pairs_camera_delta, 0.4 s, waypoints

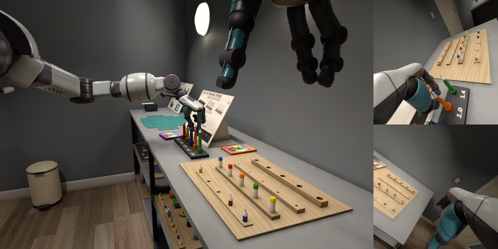R 115 -66 307, 2 97 23, 93 -10 35, 119, tips 21 -14 152, 30 130 154, 6 130 155. L 45 19 1164, 11 97 22, -88 -1 47, 1, tips 15 -41 153, 31 -69 155, 9 -56 87. Base. Camera 415, -2 -97 -23

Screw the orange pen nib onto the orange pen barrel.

L: position x=+0 y=+0 z=+0 grip=-1 thumb thumb_x=+9 thumb_y=-9 thumb_z=-2 index index_x=-6 index_y=+8 index_z=-2 middle middle_x=+0 middle_y=+0 middle_z=+0 | base forward=+0 left=+0 turn_left=+0.0
